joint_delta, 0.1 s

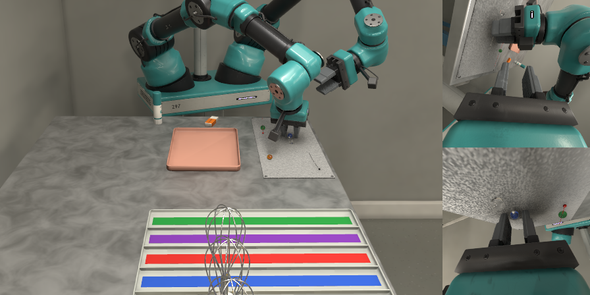R joints -16 67 54 7 81 58, 719 -6 21, -38 33 -86, -65 -76 -1, 24. L joints -2 45 78 50 62 -16, 696 97 136, 6 -89 -45, 14 -44 89, 28. Camera 1882 -697 559, -84 35 -41, 38 93 1

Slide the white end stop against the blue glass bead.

R496491496501513505500
